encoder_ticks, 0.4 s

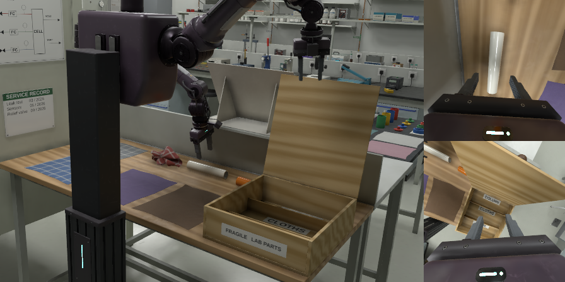R joints 14 130 -8 110 -71 36 82, 394 -466 1355, 17 0 -99, 49 -87 9, 50. L joints 86 8 -127 78 -48 -11 72, 530 38 959, 26 0 -97, -97 0 -26, 70. Torso joints 940. Base. Camera -991 -1043 1544, 79 54 -28, 58 -82 4
2207,3532,1954,3297,1237,2462,2977,50,3027,2141,605,2936,1504,1921,2868,70,940,0,0,2048

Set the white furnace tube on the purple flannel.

2207,3531,1953,3298,1237,2460,2978,50,2948,2123,622,2835,1525,1910,2801,66,941,0,0,2048
